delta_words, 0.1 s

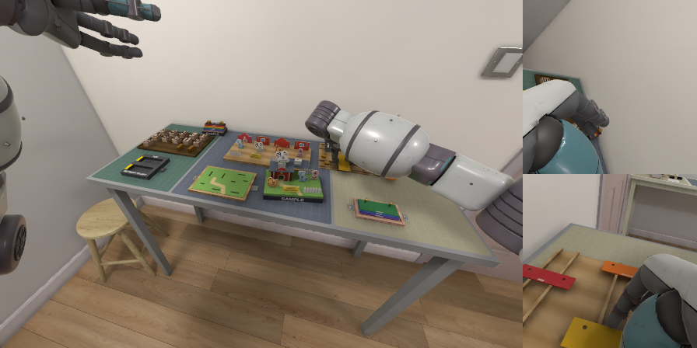R 324 418 619, 10 92 38, 97 0 -26, 21, tips 22 28 153, 23 85 154, 9 54 89. L -227 8 443, 72 21 66, 69 -33 -64, 119, tips 21 14 152, 30 -130 154, 6 -130 154. Base. Camera 454, 0 62 79, 100 0 0

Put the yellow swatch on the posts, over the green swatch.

R up 16 near 5 ccw 6 close 15t500503499i500498499m500500498 L near 1 B500500500
